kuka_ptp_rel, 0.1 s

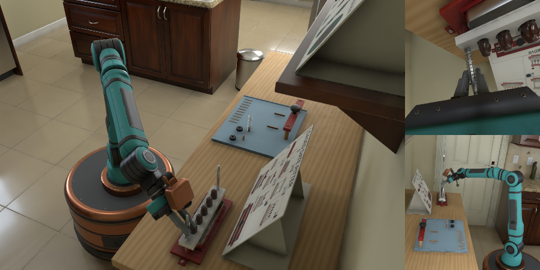R joints 29 8 97 48 36 -63, 828 -320 129, 80 5 -59, -6 100 0, 16. Base. Camera 1278 -783 948, -52 60 -61, 75 66 1

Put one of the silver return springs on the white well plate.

PTP_REL {A1 0.01, A2 0.00, A3 -0.02, A4 -0.04, A5 0.04, A6 0.07}
GRIP(30.2)
